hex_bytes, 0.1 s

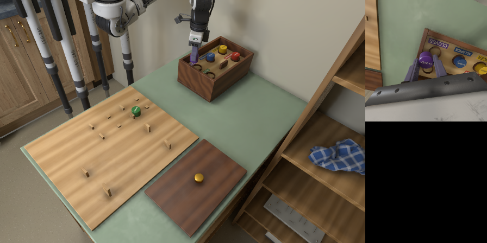R 93 602 889, -1 100 -1, 21 1 98, 35. Base. Camera 770, 5 76 65, 100 -7 0

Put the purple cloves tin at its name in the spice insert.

7CA86188A800800800B66800800800
